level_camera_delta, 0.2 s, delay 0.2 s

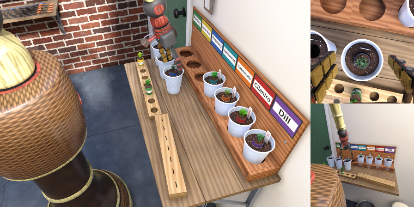R 43 572 816, 23 97 11, 45 0 -89, 97. Base. Camera 722, -4 70 71, 100 6 0

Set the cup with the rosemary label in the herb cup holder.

R499510500500500500501 B500500500
